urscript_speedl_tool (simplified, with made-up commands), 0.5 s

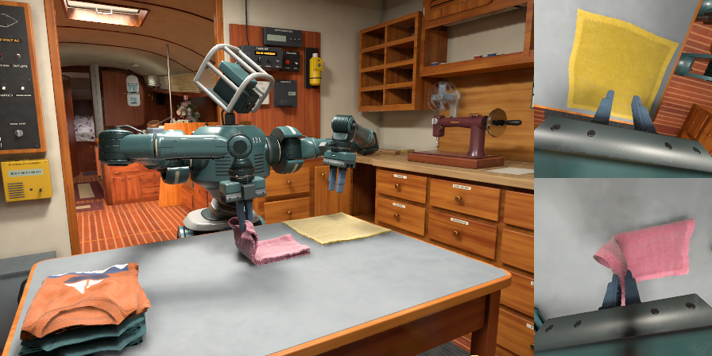R -61 276 934, 5 100 2, 89 -5 44, 8. L 223 233 1199, -12 99 -5, -46 -1 89, 32. Base. Camera 1165, 0 16 99, 100 2 0

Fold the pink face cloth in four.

right: speedl(in_tool([-0.001, 0.120, -0.003, 0.31, 0.00, 0.00]), a=5)
right: rq_move(238)
left: speedl(in_tool([0.000, 0.000, 0.000, 0.00, 0.00, 0.00]), a=5)
left: rq_move(182)
set_base([0.000, 0.000, 0.000])
